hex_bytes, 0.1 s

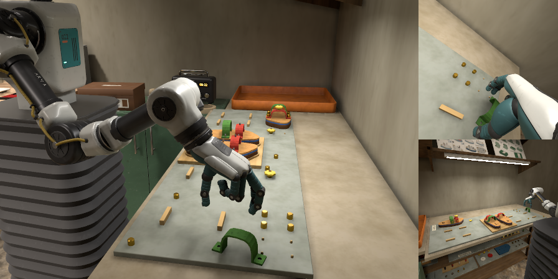R 36 338 597, 0 100 1, 97 1 -23, 77, tips 15 1 125, 24 93 125, 6 93 125, -10 40 65, -21 39 60. Base. Camera 429, 0 33 94, 100 1 0

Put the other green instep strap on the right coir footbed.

76686F8208117FD8C5325800800800800800800800800800800800800800800800800800800
